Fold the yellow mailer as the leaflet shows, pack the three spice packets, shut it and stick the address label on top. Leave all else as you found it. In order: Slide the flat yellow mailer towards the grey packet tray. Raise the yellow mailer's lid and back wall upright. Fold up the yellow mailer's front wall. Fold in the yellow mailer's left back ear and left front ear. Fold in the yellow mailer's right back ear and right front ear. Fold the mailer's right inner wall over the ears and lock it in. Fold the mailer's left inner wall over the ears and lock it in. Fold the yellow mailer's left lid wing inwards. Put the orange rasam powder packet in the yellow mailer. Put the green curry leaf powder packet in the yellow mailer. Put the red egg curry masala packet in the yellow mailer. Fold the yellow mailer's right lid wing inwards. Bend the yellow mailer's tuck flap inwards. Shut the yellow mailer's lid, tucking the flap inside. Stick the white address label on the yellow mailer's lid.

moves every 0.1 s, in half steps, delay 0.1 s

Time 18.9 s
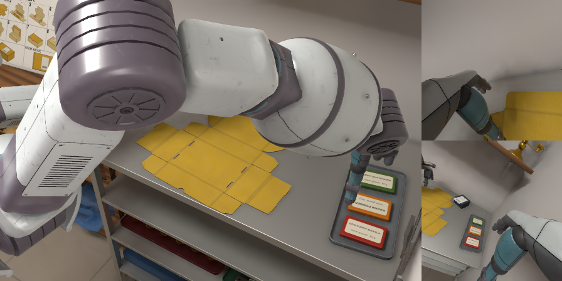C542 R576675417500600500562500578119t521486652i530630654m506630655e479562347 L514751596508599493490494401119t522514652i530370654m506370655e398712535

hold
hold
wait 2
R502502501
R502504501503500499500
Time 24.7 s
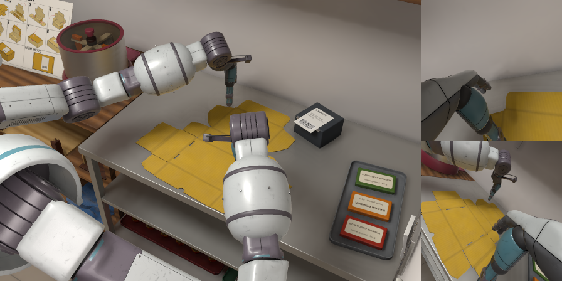C542 R518734488501600500515500599119t521486652i530630654m506630655e517719355 L514751596508599494491495401119t522514652i530370654m506370655e398712534

R491500503
R494500501500498500500
hold
hold
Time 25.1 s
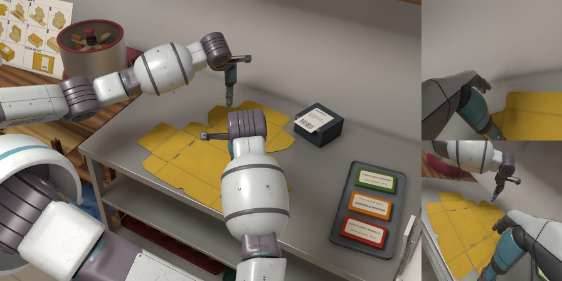C542 R517734488500600500512500599119t521486652i530630654m506630655e517720356 L514751596508599494491495401119t522514652i530370654m506370655e398713535

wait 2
Li498500500m500512500
Li496500500m500542491
Li493500499m501567464
Li494500499m502560445
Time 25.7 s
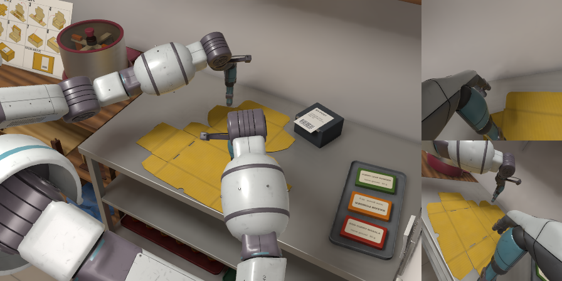C542 R517734488500600500512500599119t521486652i530630654m506630655e517720356 L514751596508599494491495401102t522514652i526371653m507412644e398713534

Lm501533453
Lm501509473
Li499500500m501503491
Lm501501495
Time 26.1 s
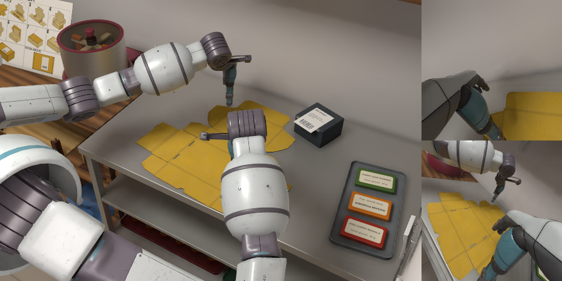C542 R517734488500600500512500599119t521486652i530630654m506630655e517720356 L514751596508599494491495401086t522514652i522371653m508445597e398713534

hold
Ri499500500m500497500 Lm500500498
Ri497500500m500476497
Ri494500500m501443479
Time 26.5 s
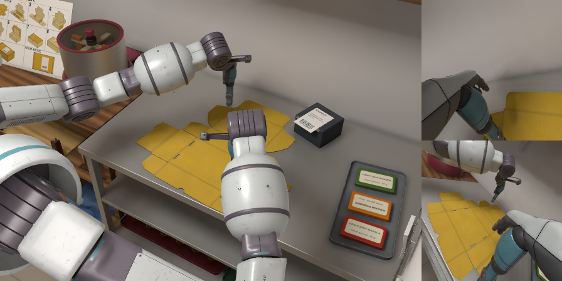C542 R517734488500600500512500599119t521486652i529630654m506628654e517720356 L514751596508599494491495401085t522514652i522371653m509446593e398713534

Ri493500499m502432450
Rm502451445
Rm502480460
hold
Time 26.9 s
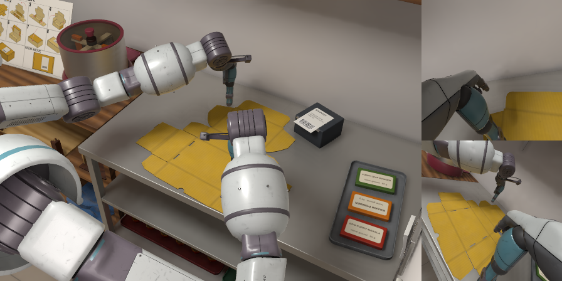C542 R517734488500600500512500599085t521486652i522626654m508556603e517720356 L514751596508599494491495401085t522514652i522371653m508446593e398713534

Rm501499494
hold
R501500503500494500500t500502501i499497501 L500502500t500498501i500509502
R498502513499474497500t500505501i499494500 L500508500t500494501i500513502
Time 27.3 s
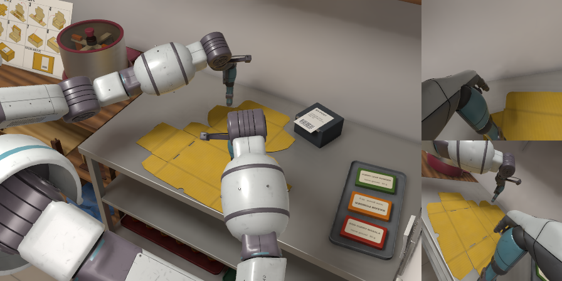C542 R517734488500600500512500599083t521486652i522625654m509555593e517720356 L514751596508599494491495401085t522514652i522371653m508446593e398713534

R495504523502456494500t500509501i500491500 L500514500t500491501i500514501
R494506527503448492500t500511501i500491499 L502516501t500489501i500512500
R493508529502446494500t500512501 L502516501t500489501i500510500
R490512529503446495500i500494499 L500516500i500511498
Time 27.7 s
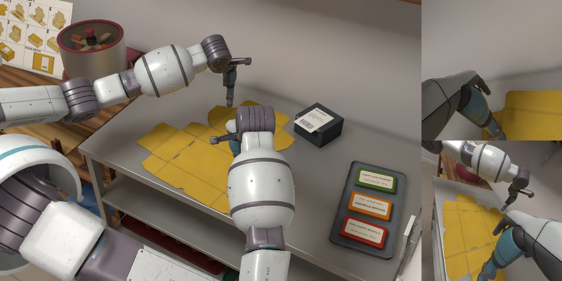C542 R516735493505600502480499598066t522497655i522613655m509554593e519719361 L514753596508599494491495401065t522503655i522388654m508446593e398713534

R487518530503446495500t500504498i500493500 L499518502t499496498i500511492
R486524532504448493500t500506499i500490496 L499516502t499494499i501511487
R481532536506448494500t500508500i501489491 L500514500t500491499i503509483
R475544538505448496500t500509499i502490486 L500516500t500491499i501503492e499498502
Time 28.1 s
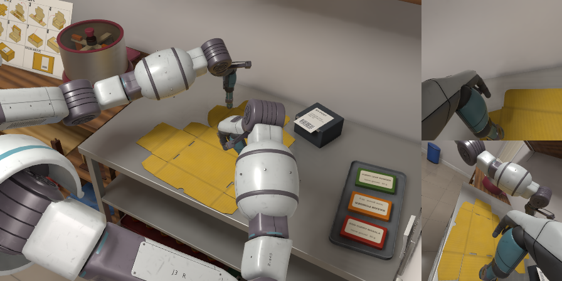C542 R512740501507599508440498580051t522507653i522601651m509554593e519722373 L514757596508599494491495401048t521493653i523405641m508446593e398715533

R469556544505452496500t501510493i503491485 L500516500t501490493i501502494
R460566546504466498500t501511486i501497492 L500514500t502489485
R454578541501480498500t502511482i501497495 L500518500t502489482i500501499
R458582535t501505490i500498498 L500516500t501489496i501506498m500500498
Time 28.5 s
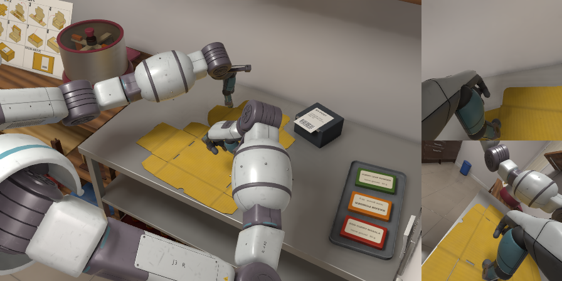C542 R504754510506599512421498561033t523521641i524593637m509554593e515728384 L514761596508599494491495401032t523479640i524407636m508446593e398715533

R466576526t501504492 L500510500t499502502i500500499m500500499
R481544511t500501501 Lt500500497
R493512503t500499501 L500500500t501501492m500500501
Rt500501499
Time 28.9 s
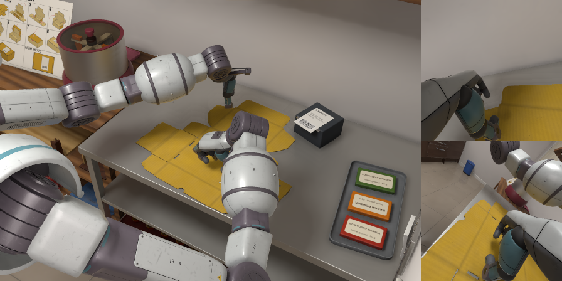C542 R500764514506599512420498560028t524524636i525591635m509554593e512732386 L514762596508599494491495401030t523477638i524408635m508446592e398716532

Rt500503499i501496499
R500508500t500501497i500499500 L501510498
R500528500500498500500t500501499i500498499 L499534497
R500544500t500500498i500502500 L498554496
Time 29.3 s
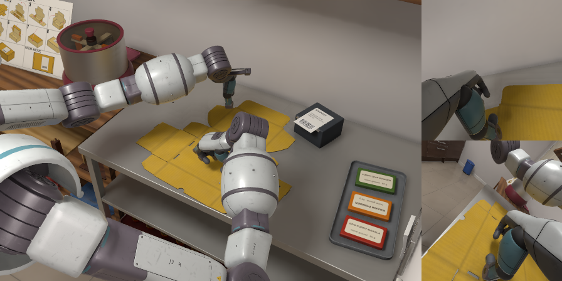C542 R500766514506599512420498560026t524525634i525589635m509554593e511733386 L514765596509599494491495401029t524476633i524407635m508446593e398716532

R500544500 L498548496
R499534502 L499530497
R500530500 L499518497
R500528500 L499516497
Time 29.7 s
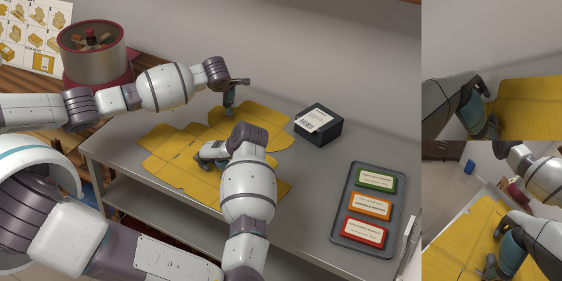C542 R500773514506599512420498560026t524525633i525590634m509554593e509735386 L513772595508599494491495401029t524476633i524407635m508446593e398719530

R500536500500500500500t500500501
R500542500
R498544499t501503501i500497501m500500498 L503506502499500502500
Rt501506501i501494501m500499496
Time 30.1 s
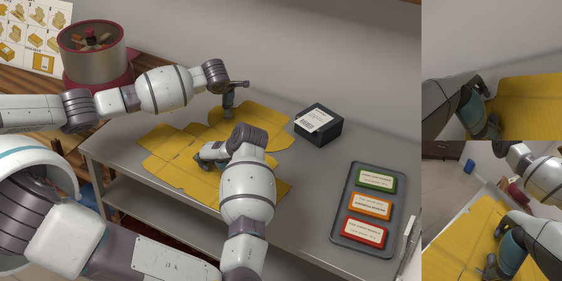C542 R500773514507599513420498560026t523526631i525591633m509555592e509735386 L513773595508599494491495401029t524476633i524407635m508446593e398719529

Rt501508500i501491500
Rt501506501i501492501m500500496 Li500500501
Ri500495501m500500496 L503504502
Rt502503502i500498502m500500496 L501506496
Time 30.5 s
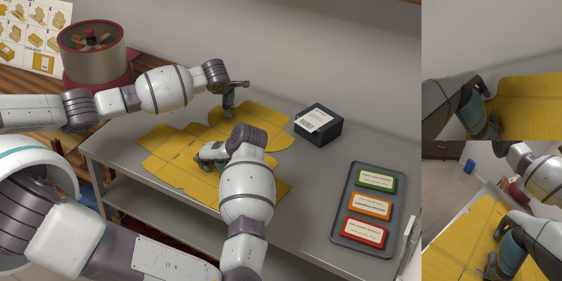C542 R499774514507599512420498560020t523530629i526586631m509554587e509736386 L513773595508599494491495401029t524476633i525407635m508446593e398720530

Rt502501503i500500503m500500496 L499506490
Rt501498503i499501503m500500496 L497506486
Rt501496504i499502504 L499506487498500506500
Ri499503504m500501499 L503504492500500522500
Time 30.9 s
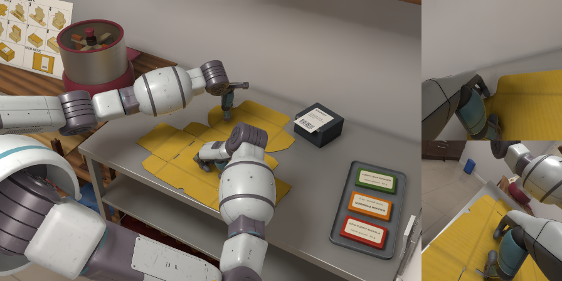C542 R499774514506599512420498560018t523532629i526586631m509554582e509736386 L512773592507600494490495401031t524476633i525404635m508446593e397721529

Rt501496504m500501502 L507502497503502535500i499505500
Rt501496504i499504504m500500504 L507500497504512541500
Rm500500505 L501500498505526537500i500507499
Rt501495504i499504504 L493502500503544521500e480498520
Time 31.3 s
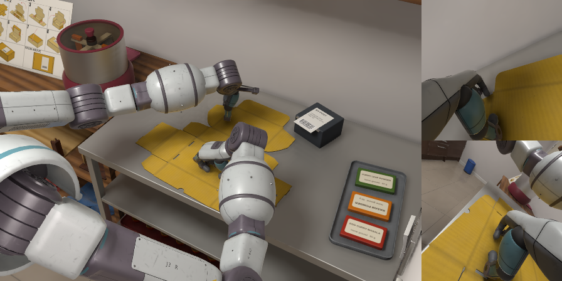C542 R499774514506599512420498560018t523532629i526586631m509554585e509736386 L512772592485599498485495401032t524476633i524403636m508446593e406713527

Rm500500503 L488502504502556508500i501509498
Ri499504504m500500503 L485504504499560502500i501510498
L486502503497556501500
Rm500500502 L487498501494536498500i501510497
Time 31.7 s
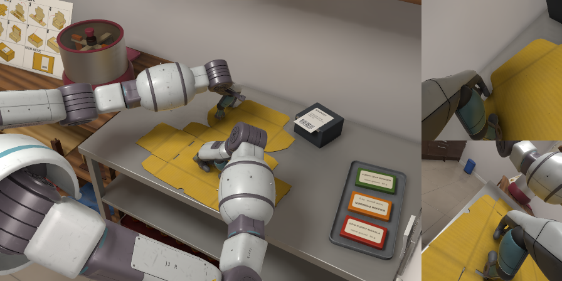C542 R499774514506599512420498560018t523531629i526585631m509554589e509736386 L508772593479598507449495414031t524476633i524404636m508446593e398716532

L491490499490518493500
L495482497486508488500i502512496
Rm500500501 L494476494483502482500i502513496
L494468491479500477500i502514495
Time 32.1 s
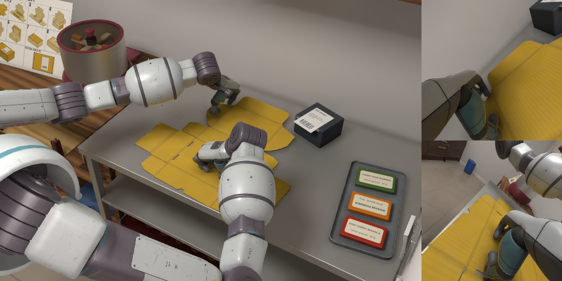C542 R499774514506599512420498560018t523531629i526585631m509554590e509735386 L507768593486599503438494422031t524476633i524403637m508446593e389718537

L492464487479502477500i502515495e452514518
L489458483482502481500i503516495
L487458477484502485500i503516495
L483456467487502487500
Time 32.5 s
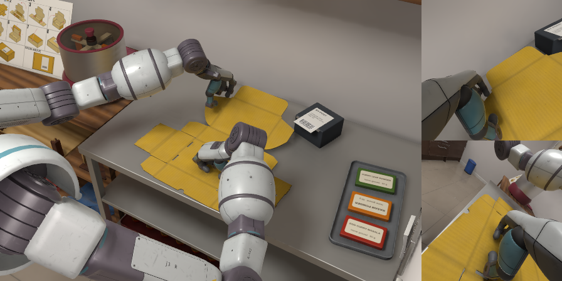C542 R499774514507599512420498559019t523531629i526585631m509554591e509736386 L504757591503599490438494422031t524476633i524404635m508446593e378721541

L480458461489502491500i503516495
L477462458491504492500i502514496
L477468456492504494500i501511498
L475478455492502497500i501507500
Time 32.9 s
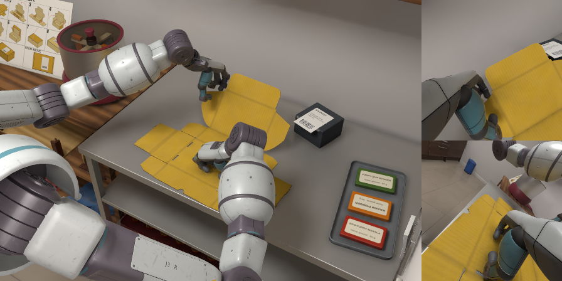C542 R499774514507599512420498560019t523531629i526585631m509554591e509736386 L499748585510598485437495423026t524476633i526415631m508446593e372723542

L480486461494502498500i500503501
L492498476i499499502
L501506491i499496503
Li498495503
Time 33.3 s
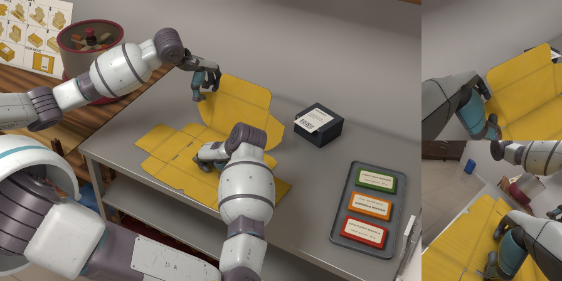C542 R499774514507599512420498560019t523531629i526585631m509554591e509736386 L495744578512598482437494423025t524476633i526416632m508446593e366726542

Li499494503
Li499495502
Li499496501
L506508506i499497500
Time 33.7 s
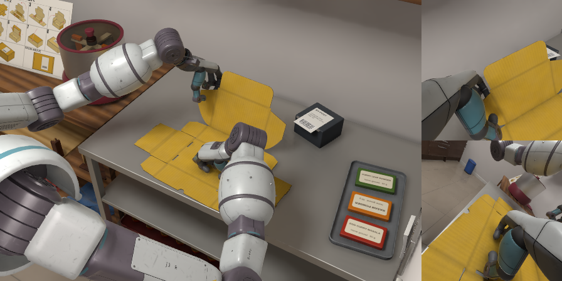C542 R499774514507599512420498560018t523531629i526585631m509554591e509736386 L495744578512598482436494423028t524476633i525409636m508446593e366726542

L507510507
hold
hold
hold
L497486527487498487500t498504507i498498506
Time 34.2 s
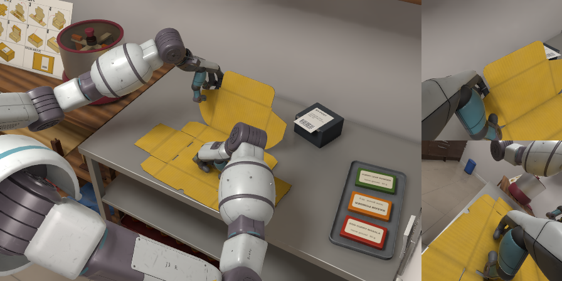C542 R499774514507599512420498560018t523531629i526585631m509554591e509736386 L496744578512598482436493423030t524476633i524406636m508446593e367726542

L490472551477496473500t497507512i497494512
R504538501 L477500571470494461500t496509516i496489517e452524497
L468548574467492456500t499509514i498489514e438548481
L450586565464490452500t502510509i500494506
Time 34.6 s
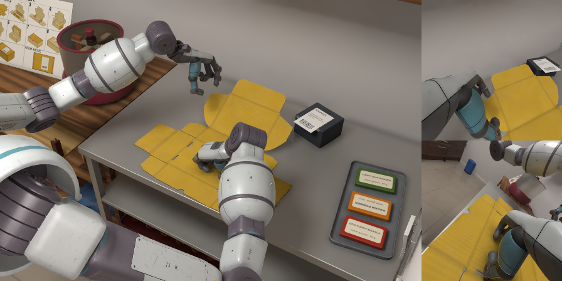C542 R499774514507599512420498560018t523531629i526585631m509554591e509736386 L494741586528591470437494423040t522483644i521398648m508446593e361728542

L441598545467490452500t502508504i501496501
L445604521469494456500t502505501
L461596505470498461500t501503500
L481564500482500476500t498501500
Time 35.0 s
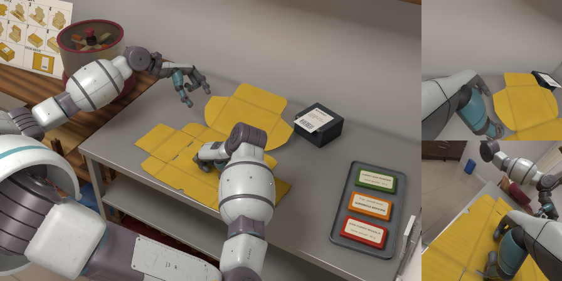C542 R499774514507599512420498560018t523531629i526585631m509554591e509736386 L482760594558564451439495421055t523493654i521390655m508446593e346746530

L497528501
L505506503498500499500
hold
hold
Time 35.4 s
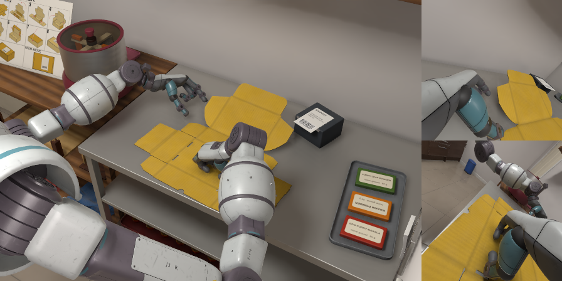C542 R499774514507599512420498560018t523531629i526585631m509554591e509736386 L481764594563557447438495421056t521494654i521390655m508446593e345748528

hold
hold
L506506502
L506508502
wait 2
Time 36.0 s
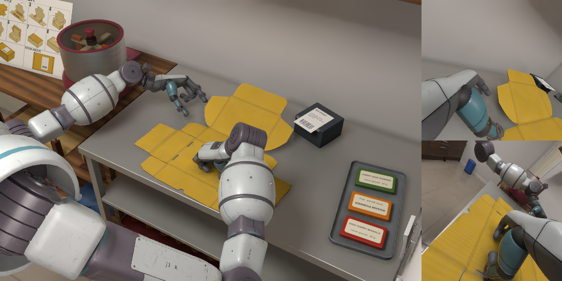C542 R499774514507599512420498560018t523531629i526585631m509554591e509736386 L481764593563557447438495421056t521494654i521390654m508446593e346748528

hold
L511520491497502498500
L520534477493504496500
L533532462493506496500
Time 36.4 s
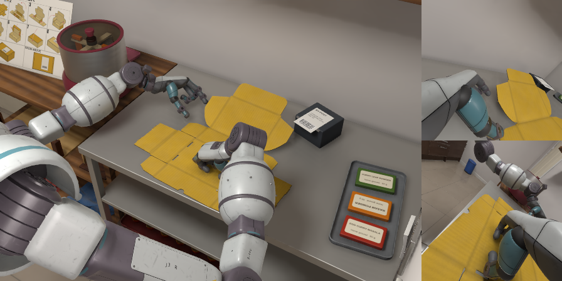C542 R499774514507599512420498560018t523531629i526585631m509554591e509736386 L482766592563556446438495422056t521494654i521390654m508446593e346748527

L538516453496508495500
L524508442498510496500
L503506437497512498500
L493506438497514498500i500501500
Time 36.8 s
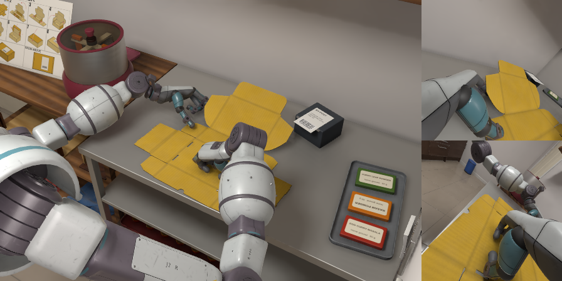C542 R499774514507599512420498559018t523531629i526585631m509554591e509736386 L486768578561552440432495427056t521494654i521389654m508446593e347753521

L491502444495516497500
L495484463496512495500
L499464480496508492500
L495452482495506489500
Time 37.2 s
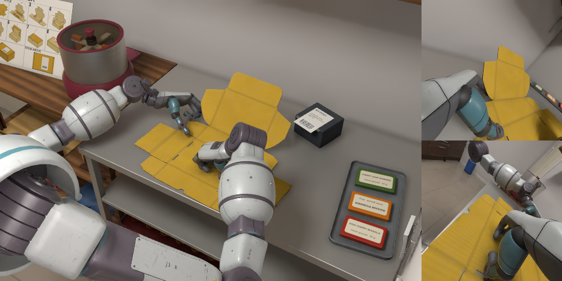C542 R499774514507599512420498560018t523531629i526585631m509554591e509736386 L484766570558549434427496432056t521494654i521390654m508446593e345755519

L487448477495506489500
L479448467495506489500i502502501
L470452459495506489500
L465464451496504492500
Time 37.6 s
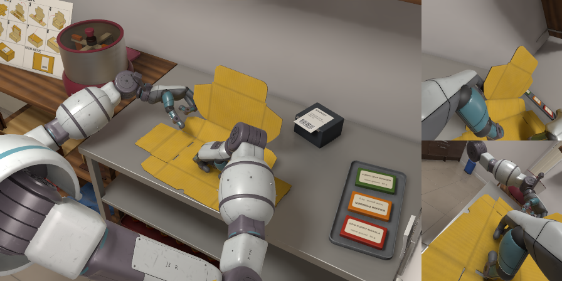C542 R499774514507599512420498560018t523531629i526585631m509554591e509736386 L480754563559542431424499435058t521494654i520387654m508446593e341756518

L463472447i502506501
L464484450
L466492454i501507501
L472506460i501506500
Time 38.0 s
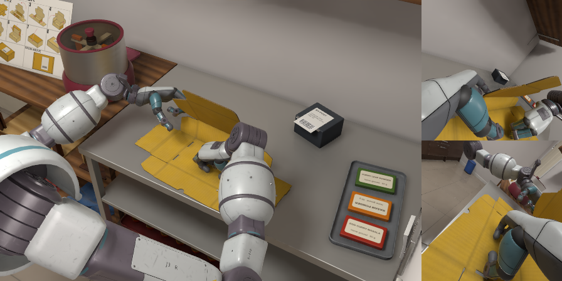C542 R499774514507599512420498560018t523531629i526585631m509554591e509736386 L470747551560540430424500435057t521494654i522389655m508446593e328760511

L475516465
L480528465i500506500
L483540467i499509500
L489552473i498513501
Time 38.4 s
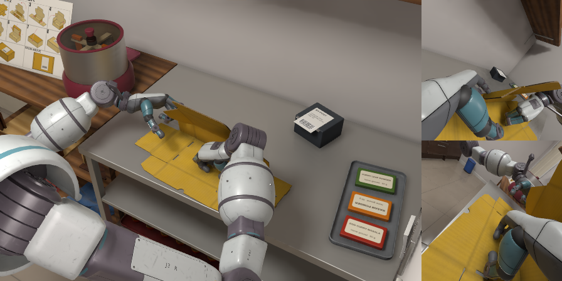C542 R499774514507599513420498560018t523531629i526585631m509554591e509736385 L465749545560539431424502435060t521494654i524383654m508446593e322762507

L496558481i497515501
L504544483i498516501
L510522492
Li500496500
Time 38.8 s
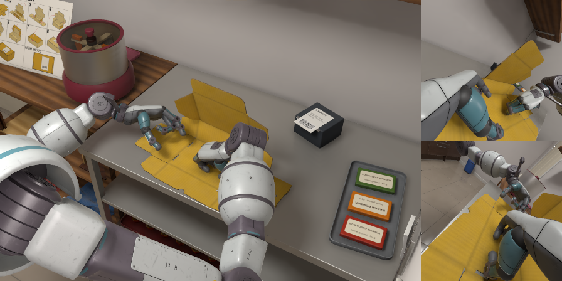C542 R499774514507599513420498560018t523531629i526585631m509554591e509736386 L463757540560539430424501435052t521494654i521397655m508446593e318765502

Li500492500
L502506504
hold
L505504511501500503500
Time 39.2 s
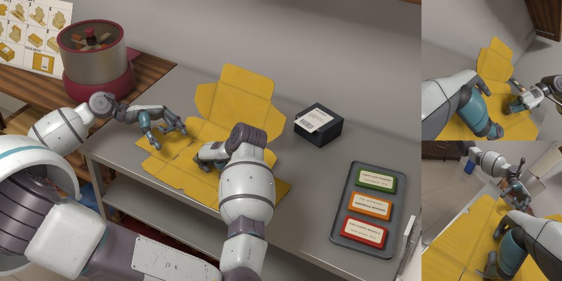C542 R499774514507599512420498560018t523531629i526585631m509554591e509736386 L464757541559539430423500436055t521494654i521391655m508446593e319764502

L506500545507498507500
L508496582514494514500
L521496598514494514500
L539502597512494510500
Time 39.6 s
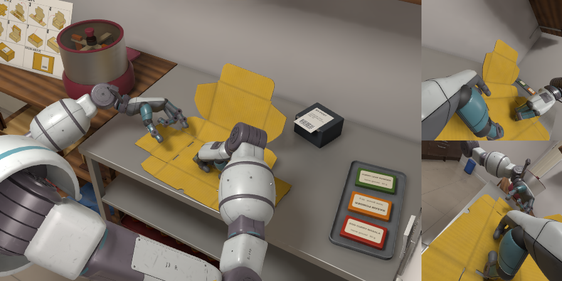C542 R499774514507599512420498560018t523531629i526585631m509554591e509736386 L465756554558549435425500434055t521494654i521390655m508446593e322759512

L553508590507496507500
L562510580502498504500
L577514551495500497500
L584516517490502493500
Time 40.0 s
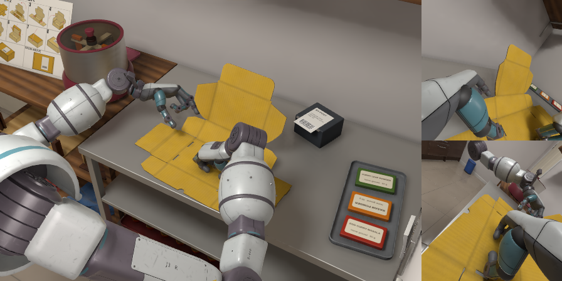C542 R499774514507599512420498560019t523531629i526585631m509554591e509736386 L477757570558550436426499433055t521494654i521390655m508446593e338754521

L573516488490502493500
L550510475493502493500
L521504468493502496500
L501494469
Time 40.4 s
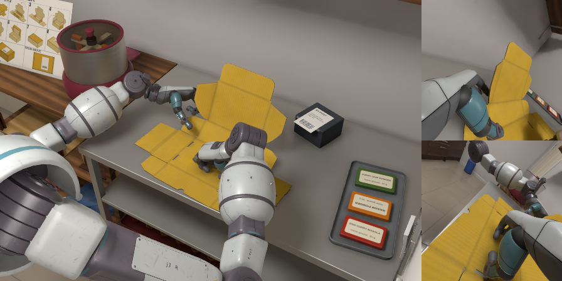C542 R499774514507599512420498560018t523531629i526585631m509554591e509736386 L488758566558544432424499435055t521494654i521390655m508446593e347754519

L488482471497500498500
L480474468496502495500
L473472461496502495500
L470476459496502495500
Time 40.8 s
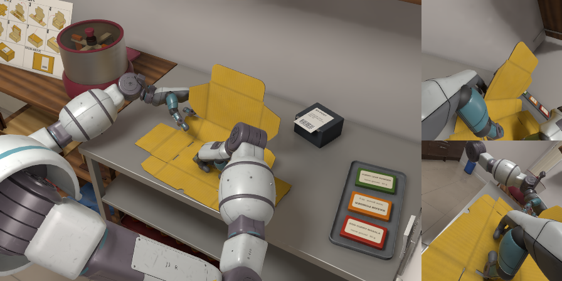C542 R499774514507599512420498560018t523531629i526585631m509554591e509736386 L484752558559541430424499435056t521494654i521389655m508446593e343757516

L470482459
L474488459
L476498460
L477506463
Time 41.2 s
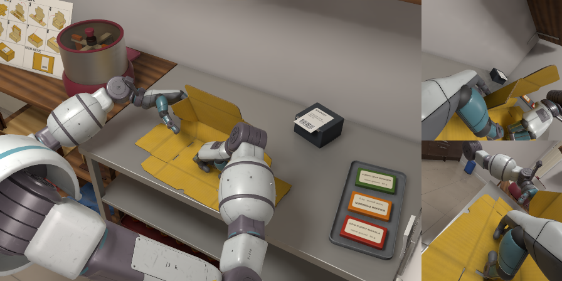C542 R499774514507599512420498560018t523531629i526585631m509554591e509736386 L477748549559539430424500435056t521494654i521389655m508446593e334760512

L478514468
L481520471i500503500
L484528473499502502500
L486536474i499512501
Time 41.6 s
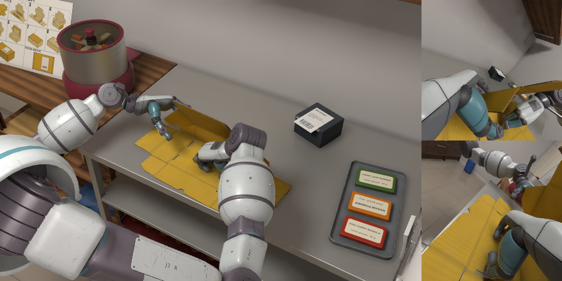C542 R499774514507599513420498560018t523531629i526585631m509554591e509736385 L472749542560539430424501435061t521494654i522380653m508446593e327763507

L489546476i499516502
L495550482i498517502
L500534493i499515501
hold
